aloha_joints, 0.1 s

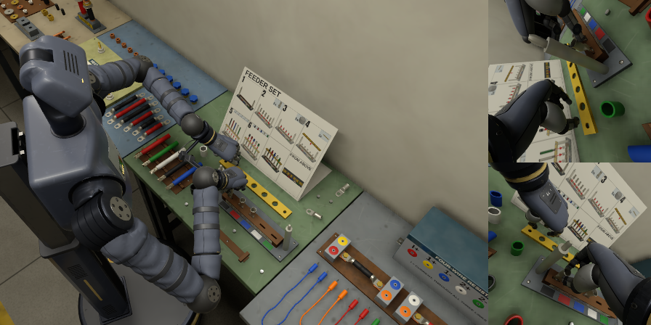R joints 31 29 -59 125 16 -83 46, 434 -31 887, 4 4 -100, 92 39 5, 4, tips 15 33 124, 16 58 126, 7 45 63, -10 43 56, -22 42 51. L joints 51 44 -82 120 22 -61 22, 475 103 856, 31 24 -92, -59 81 2, 18, tips 15 -24 125, 15 -70 125, 7 -44 74, -10 -40 66, -22 -39 60. Torso joints 728. Base. Camera 204 -744 2027, 21 56 -80, 93 -36 0
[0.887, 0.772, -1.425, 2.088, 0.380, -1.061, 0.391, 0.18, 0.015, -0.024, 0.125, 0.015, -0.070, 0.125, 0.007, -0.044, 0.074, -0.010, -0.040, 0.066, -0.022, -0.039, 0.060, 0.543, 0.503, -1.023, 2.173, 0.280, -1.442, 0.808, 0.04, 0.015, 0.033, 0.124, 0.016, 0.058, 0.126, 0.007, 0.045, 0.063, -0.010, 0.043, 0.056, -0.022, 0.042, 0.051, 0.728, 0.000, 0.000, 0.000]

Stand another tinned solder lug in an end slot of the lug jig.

[0.887, 0.772, -1.425, 2.089, 0.380, -1.061, 0.392, 0.18, 0.015, -0.024, 0.125, 0.015, -0.069, 0.125, 0.006, -0.043, 0.074, -0.010, -0.040, 0.066, -0.021, -0.039, 0.060, 0.537, 0.504, -1.025, 2.168, 0.276, -1.432, 0.809, 0.01, 0.016, 0.043, 0.122, 0.018, 0.049, 0.123, 0.007, 0.045, 0.063, -0.010, 0.043, 0.056, -0.022, 0.042, 0.051, 0.728, 0.000, 0.000, 0.000]
